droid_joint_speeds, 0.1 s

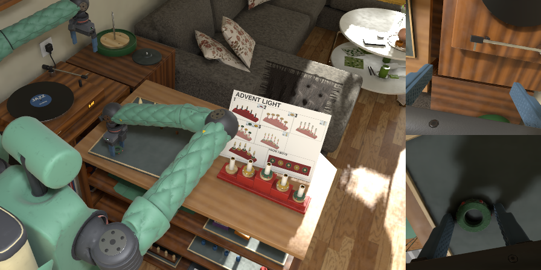R joints 103 9 -108 108 -83 71 4, 600 186 21, 0 0 -100, 100 4 0, 58. L joints 111 57 -97 77 98 -102 20, 859 545 290, 0 0 -100, 0 100 0, 110. Torso joints 494. Camera -398 -708 1361, 66 32 -69, 49 -87 6

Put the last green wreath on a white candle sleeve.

[0.00, 0.00, 0.00, 0.00, 0.00, 0.00, 0.00, 0.69, 0.00, 0.00, 0.00, 0.00, 0.00, 0.00, 0.00, 0.00, 0.000]
